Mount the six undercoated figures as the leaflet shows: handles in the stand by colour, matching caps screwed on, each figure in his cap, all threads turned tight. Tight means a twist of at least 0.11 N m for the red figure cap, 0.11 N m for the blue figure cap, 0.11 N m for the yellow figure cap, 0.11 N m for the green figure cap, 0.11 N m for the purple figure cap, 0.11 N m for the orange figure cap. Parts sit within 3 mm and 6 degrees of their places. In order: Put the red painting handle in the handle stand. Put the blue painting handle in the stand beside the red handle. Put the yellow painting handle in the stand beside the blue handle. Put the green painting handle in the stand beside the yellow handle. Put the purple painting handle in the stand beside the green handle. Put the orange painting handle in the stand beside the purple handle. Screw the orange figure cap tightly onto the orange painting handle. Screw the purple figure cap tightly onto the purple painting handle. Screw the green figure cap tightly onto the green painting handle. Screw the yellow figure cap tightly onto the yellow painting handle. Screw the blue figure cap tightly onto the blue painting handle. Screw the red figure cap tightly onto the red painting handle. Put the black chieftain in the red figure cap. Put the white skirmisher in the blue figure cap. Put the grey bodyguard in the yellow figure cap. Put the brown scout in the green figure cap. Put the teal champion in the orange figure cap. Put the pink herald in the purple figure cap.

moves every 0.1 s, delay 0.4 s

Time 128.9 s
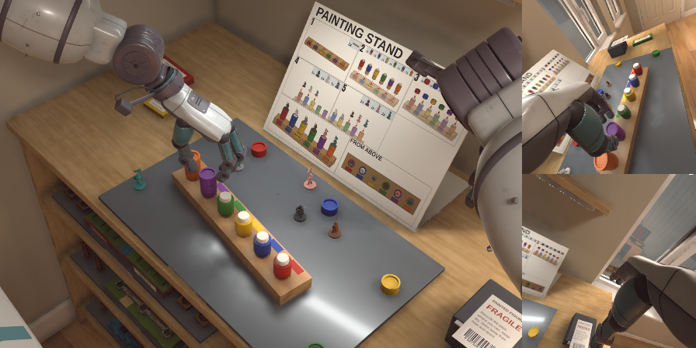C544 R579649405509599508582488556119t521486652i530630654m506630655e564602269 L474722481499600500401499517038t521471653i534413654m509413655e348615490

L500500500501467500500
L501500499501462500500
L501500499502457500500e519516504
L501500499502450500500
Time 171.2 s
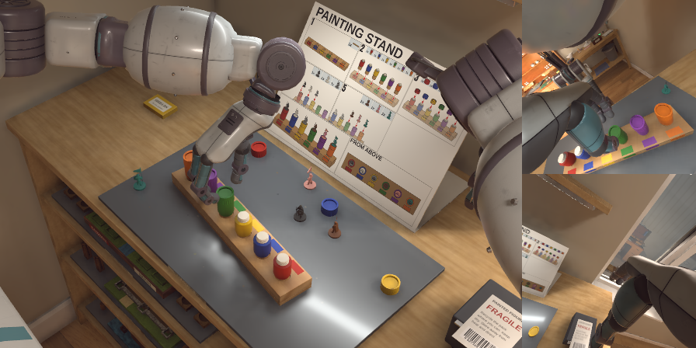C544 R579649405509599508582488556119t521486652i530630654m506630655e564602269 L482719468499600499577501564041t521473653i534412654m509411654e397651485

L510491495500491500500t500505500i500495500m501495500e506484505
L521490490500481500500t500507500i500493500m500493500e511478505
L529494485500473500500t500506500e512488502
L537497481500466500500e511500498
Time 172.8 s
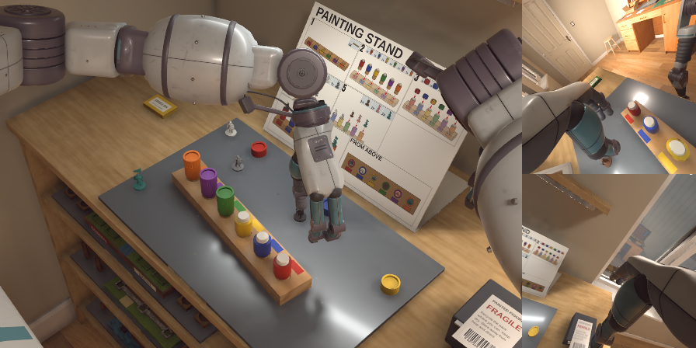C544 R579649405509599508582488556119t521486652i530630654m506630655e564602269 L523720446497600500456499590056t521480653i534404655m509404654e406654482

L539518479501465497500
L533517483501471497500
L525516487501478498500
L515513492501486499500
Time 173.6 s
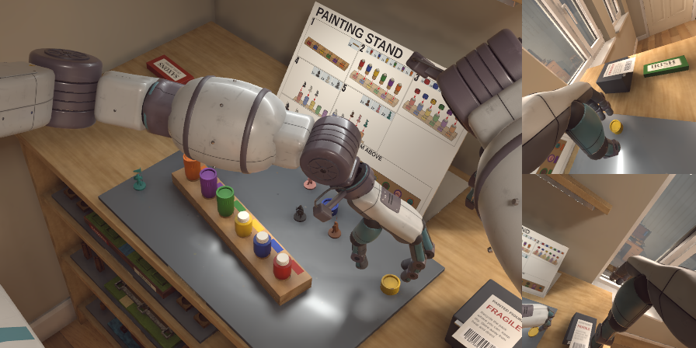C544 R579649405509599508582488556119t521486652i530630654m506630655e564602269 L553733430498600498401499517056t521480653i534404655m509404654e420668471

hold
hold
hold
hold
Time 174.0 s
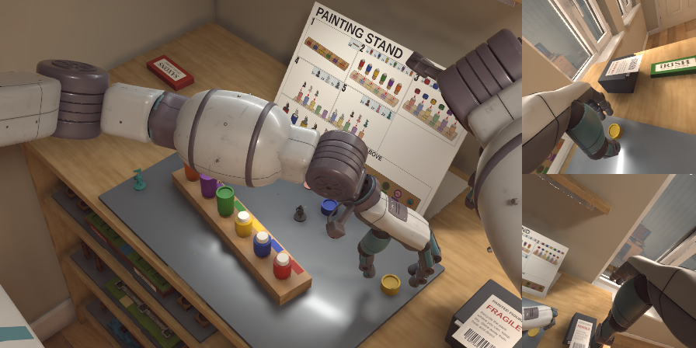C544 R579649405509599508582488556119t521486652i530630654m506630655e564602269 L556735429499600500400499510056t521480653i534404655m509404654e422671469

L500506500t500495500i500503500m500503500
L500511500t500491500i500507500m500506500
L499515500t500489500i500510500m500509500
L500514501t500489500i500511500m500510500
L500511500t500490500i500511500m500511500
L500507499t500490500i500510500m500511500
L500502500t500502500i500501500m500500501
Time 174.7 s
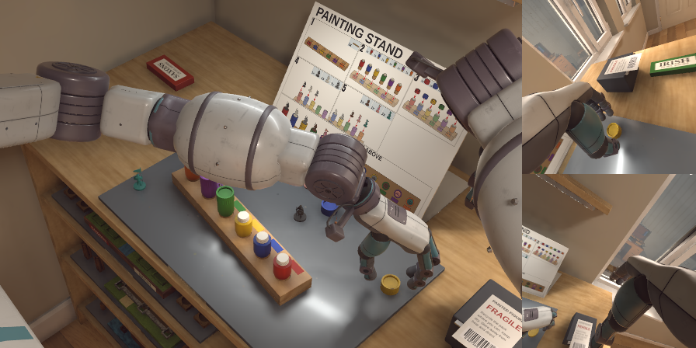C544 R579649405509599508582488556119t521486652i530630654m506630655e564602269 L555737429499600500400499510048t521476653i534407655m509407654e422672468

Lt501496498i499501499m500500499
Lt502489496i499504498m500503497
L500500500t502484496i499507498m500507497
L499493500500499500500t501486497i499507498
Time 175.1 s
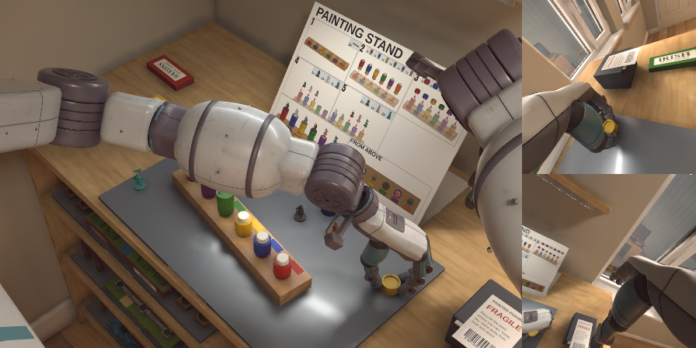C544 R579649405509599508582488556119t521486652i530630654m506630655e564602269 L556741429499600500400499510026t521465654i534420655m509419655e421673467

L497484501500497500500i499508498m500507498
L492474504500492500500
L484467507500485500500t501486496e485493510
L475466510500476500500e478497510
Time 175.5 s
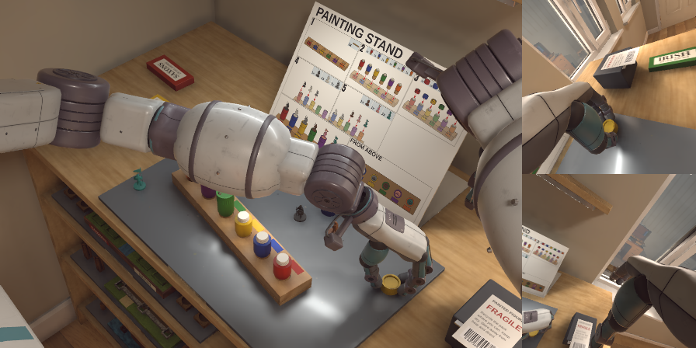C544 R579649405509599508582488556119t521486652i530630654m506630655e564602269 L555742429499600500400499510025t522464652i534420654m509418654e421674467

L468469512500469500500e476502507
L463475514500465500500
L462479516500463501500
L461484515500462501500
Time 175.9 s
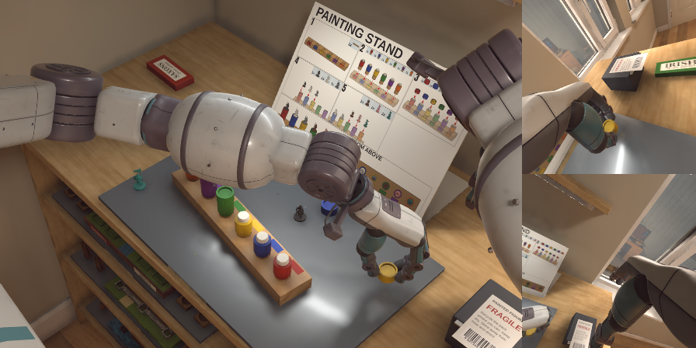C544 R579649405509599508582488556119t521486652i530630654m506630655e564602269 L552732430499600500400499499024t521464653i534420654m509419654e418672470

L460487515501461501500e491510496
L460489515501460502500e495510495
L460491516501460502500e498511493
L460494516501460502500e500513490
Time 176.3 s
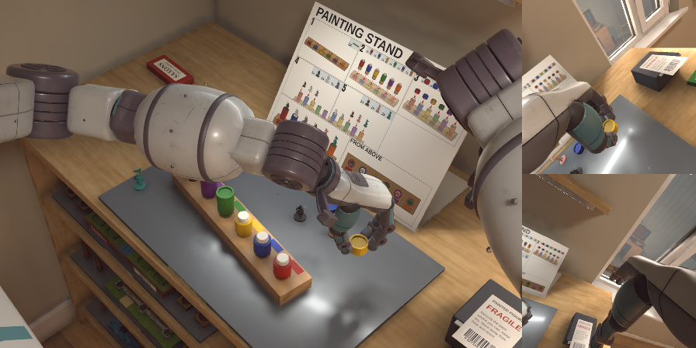C544 R579649405509599508582488556119t521486652i530630654m506630655e564602269 L538721436500600499411500454024t521464653i534420654m509419654e408674471

L461497515501462502500e501514490
L470498511501470502500e503505495
L480500506501479503500e508478514
L487499506501485502500e512452529
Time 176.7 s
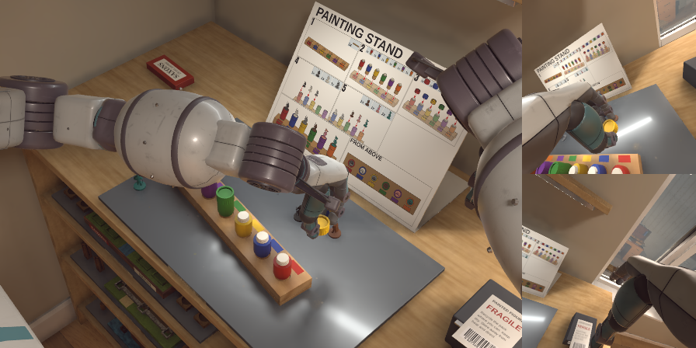C544 R579649405509599508582488556119t521486652i530630654m506630655e564602269 L522716443501600498449499414024t521464653i534420654m509419654e403679470

L487500507500486502500e512444531
L485501507499486502500e510451525
L483500507499483502500e511451521
L477502509499476501500e511447520
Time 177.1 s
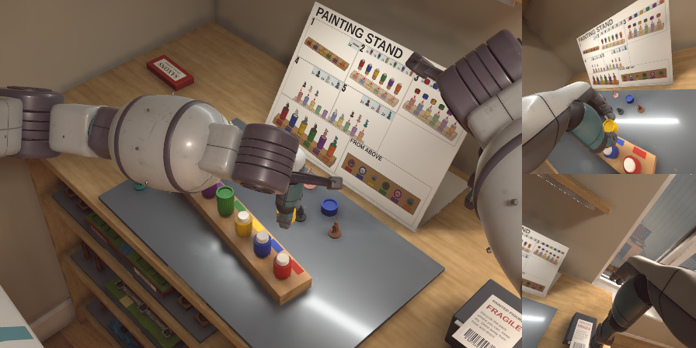C544 R579649405509599508582488556119t521486652i530630654m506630655e564602269 L509715448501600499489499401024t521464653i534420654m509419654e403679469

L472503512500471501500e510449517
L473505512499472502500e506462512
L478507509499477502500e503478507
L486506506499484501500e503487503
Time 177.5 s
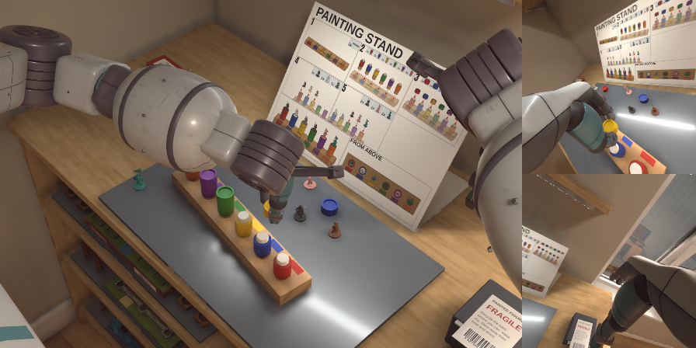C544 R579649405509599508582488556119t521486652i530630654m506630655e564602269 L503716450500600500510500401024t521464653i534420654m509419654e407659480

L492505503499490501500e503492502
L497503501e503495500
hold
L500500500500500501500
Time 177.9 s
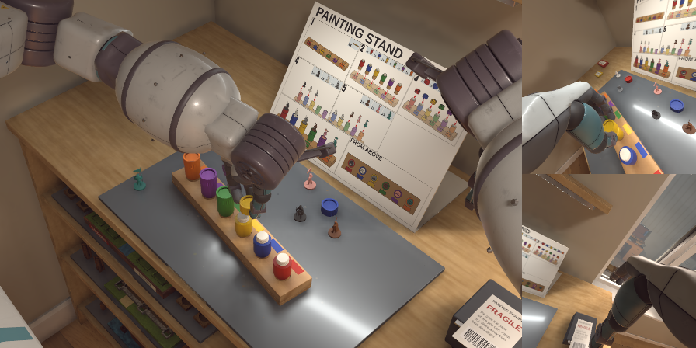C544 R579649405509599508582488556119t521486652i530630654m506630655e564602269 L493717455500600500545500411024t521464653i534420654m509419654e409644485

L500500500
hold
hold
hold
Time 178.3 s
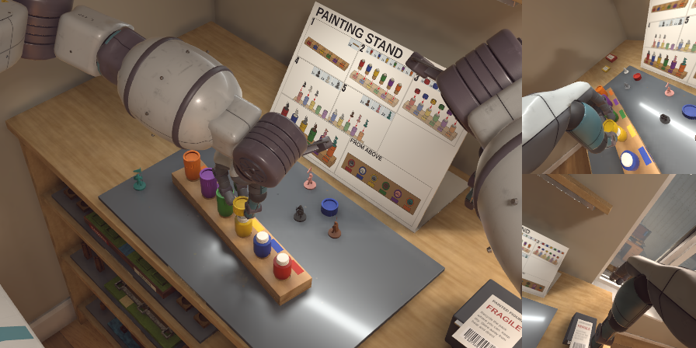C544 R579649405509599508582488556119t521486652i530630654m506630655e564602269 L491719456500600499553500415024t521464653i534420654m509419654e409641486

hold
L500503500t503478494i498512497m499511496e502497501
L501506500t503473491i497514496m499513495e503494501
L501508500t504472491i497515496m499515495e504493501
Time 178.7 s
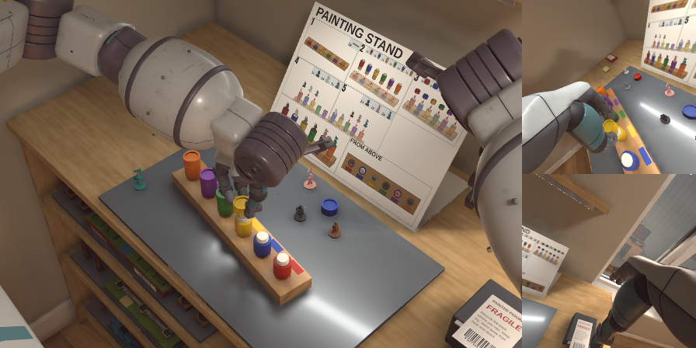C544 R579649405509599508582488556119t521486652i530630654m506630655e564602269 L491719456499600499553500415024t521464653i534420654m509419654e409641486

L501507500i497516495e504493500
L499508500t503472490e502497500
L499507500
L499506500
L500504500500502499500
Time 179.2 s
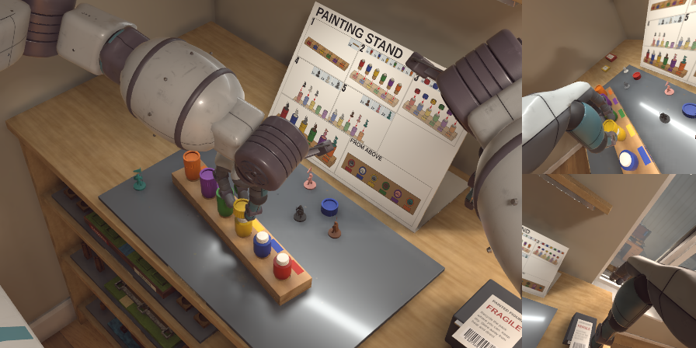C544 R579649405509599508582488556119t521486652i530630654m506630655e564602269 L491721456499600499553500415023t521463653i534421655m508419654e411640486

L500505500500511500500
L499507500500524500500t502473491i498515495m500513494
L499507500500540500500e479481510
L498507500499552500500e464480513
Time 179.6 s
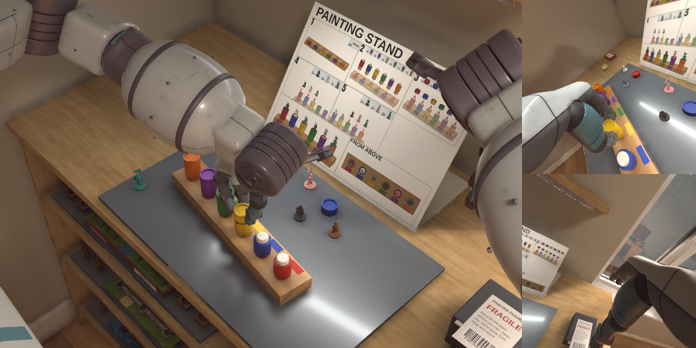C544 R579649405509599508582488556119t521486652i530630654m506630655e564602269 L491723456499600499553500415022t522463653i534421655m508420654e411639486

L498507501499559500500e451480513
L497507501499561500500e443480512
L498507501499562499500t503471490e440476509
L498507501499562499500e441476506
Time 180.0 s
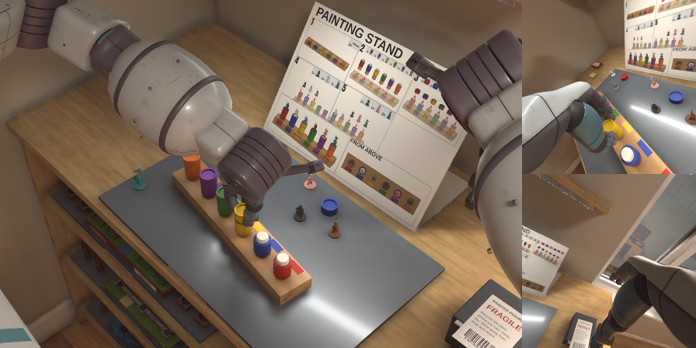C544 R579649405509599508582488556119t521486652i530630654m506630655e564602269 L491724456499600500525500403022t522463653i534421654m508420653e407635488

L498507501499560499500e449475503
L497507502498557499500e464474501
L498507502498551500500e482470501
L499507502498545500500e503464501
